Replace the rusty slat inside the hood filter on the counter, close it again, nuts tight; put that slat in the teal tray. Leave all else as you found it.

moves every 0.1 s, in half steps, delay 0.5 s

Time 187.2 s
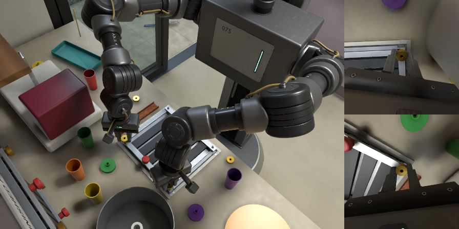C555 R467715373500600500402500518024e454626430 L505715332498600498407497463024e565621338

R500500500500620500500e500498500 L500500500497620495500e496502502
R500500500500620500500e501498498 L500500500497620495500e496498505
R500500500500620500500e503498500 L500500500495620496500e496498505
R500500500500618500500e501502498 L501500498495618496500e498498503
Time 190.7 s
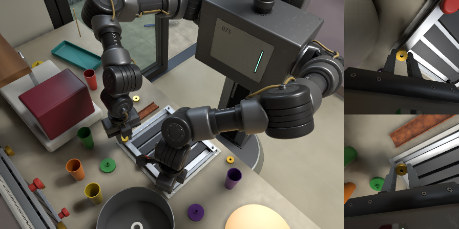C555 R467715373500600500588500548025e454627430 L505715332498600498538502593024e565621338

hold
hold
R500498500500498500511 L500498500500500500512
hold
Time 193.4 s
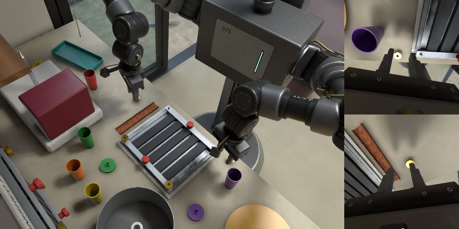C555 R472708418500600500446500584036e442613466 L551707355500600500441500581036e598613324

R500526500 L500528500
R501552498 L500554500
R500562497 L498562499
R500552497e489532479 L498552499
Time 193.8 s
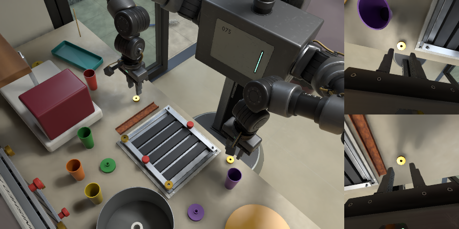C555 R472708423500600500431500572036e442613470 L557708358500600500431500572036e601612323

R502534501e494520485 L502534501
R502516501e498510493 L502518501
R502508501e498504499
R500504500500500500482 L500502500500502500482
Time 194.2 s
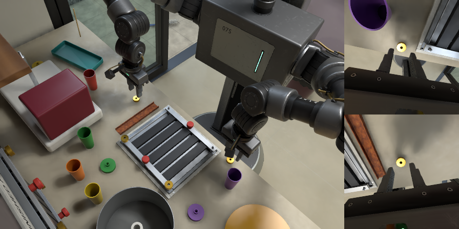C555 R472713423500600500431500572036e440617467 L557713358500600500431500573036e599617321

R500502500 L500502500
hold
hold
R500500500
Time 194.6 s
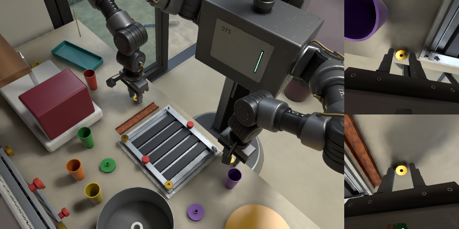C555 R472722422500600500431500573036e439622463 L557722358500600500431500573036e595623320

hold
R500500500500500500492 L500500500500500500492
hold
hold
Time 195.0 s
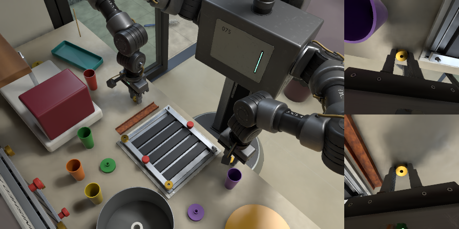C555 R472722422500600500431500573026e439622463 L557722358500600500432500573026e595624319

R500478500 L500482500
R503452500500496500500 L500464500500496500500
R510434497500476500500 L498450503500484500500
R518432494500450500500 L495446506500470500500e514454518
R527452488500422500500 L489452507500454500500e508456519
R534480486500404500500 L487464507500440500500e500468516
R534496483500398500500 L484478508501428498500e492482514
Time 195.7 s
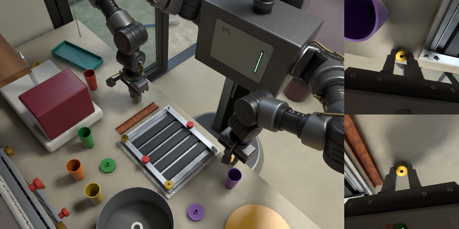C555 R472719422500600500431500572025e439621464 L557720358500600500432500573026e595623320

R535496482500394500500 L480488510500420500500e484488510
R536494483500394500500 L481494511500418500500e481492511
R538494484500394500500 L483494512500418500500
R537496486501396498500e519492469 L483494512500418500500
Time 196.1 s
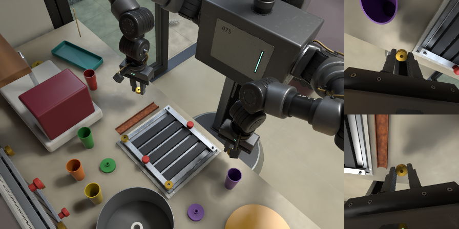C555 R477707421500600500406500535025e443612466 L556709359500600500414500551026e598614323

R535494484501396498500e521490470 L481494511500418500500
R534494483498396499500e519492472 L481494511500418500500
R535494484498396499500 L483494512500418500500
R536494483500396500500 L483496512500418500500
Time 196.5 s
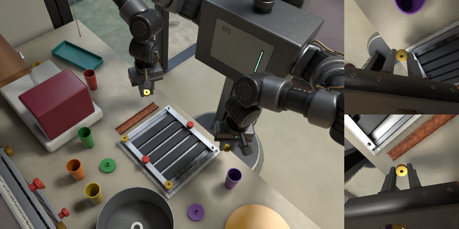C555 R485706417499600500410499457025e447610458 L552707361500600500400500494026e595611326

R536494483500396500500 L483496512500418500500
R536494483500396500500e525492469 L483494512501422498500e483494512
R534496486500402500500e525490471 L484494510500430500500e487492510
R526496490500422500500e519494479 L489496507500444500500e489496507
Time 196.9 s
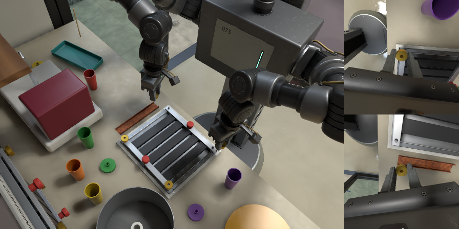C555 R493705413500600500468500405025e451608451 L547705364500600500423500436026e592610328

R518498494500446500500 L492498507500460500500
R508498496500472500500 L495498503500478500500
hold
hold
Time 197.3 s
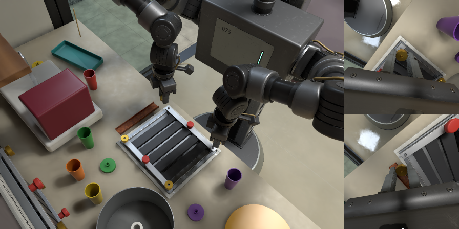C555 R500704409500600500545500410025e455607444 L544704366500600500472501404026e588609330

L500500500500500500500
R500502500500496500500 L500502500500496500500
R503518500500482500500 L501516498500486500500
R503532500500468500500 L501532498500474500500
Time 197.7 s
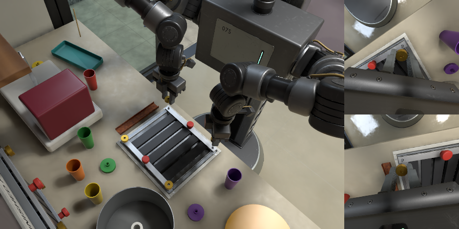C555 R504704408500600500572500431025e458606440 L542704367500600500497500400026e586609331

R502536501500462500500 L500536497500470500500
R502532501500466500500 L500532497500474500500
R502522501500480500500 L500520500500486500500
R502512501 L502512501
R500508500 L500508500
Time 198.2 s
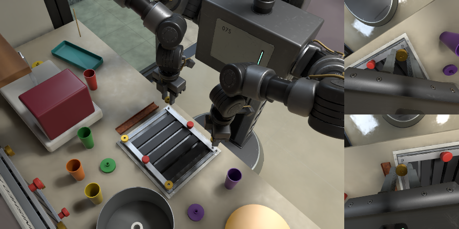C555 R504705408500600500576500435025e458608439 L542705367500600500502500400026e585610331

R500508500 L500508500
hold
R500502500
hold
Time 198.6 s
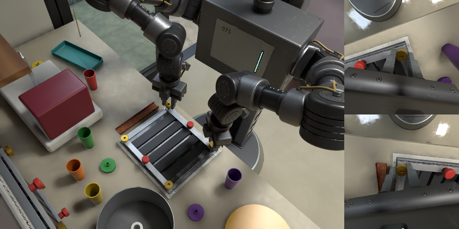C555 R504712408500600500589500454025e457613435 L542712367500600501520500402026e582615329

hold
R500502500 L500504500
R500506500500508500500 L500506500500508500500
R500504500500548500500e504498498 L500504500500548500500
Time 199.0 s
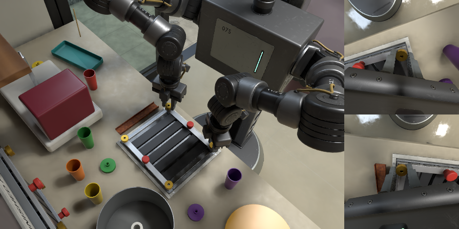C555 R504714408500600500589500454025e457615435 L542714367500600501520500402026e582616329

R500502500500592500500 L500502500500592500500
R500502500500614500500e504496498 L500502500502614501500e502496504
R500502500500618500500 L500502500502616501500
R500502500500616500500 L500502500500616500500
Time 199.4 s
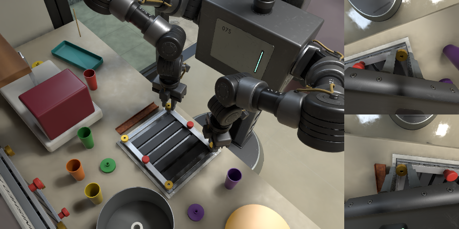C555 R504714408500600500589500454025e457615434 L542714367500600500520500402026e582617329

R500502500500616500500e503496500 L500502500500618500500e499496502
R500502500500616500500 L500502500502616501500
R500502500500618500500 L500502500502618501500
R500502500500618500500e503496500 L500502500500616500500e500496503
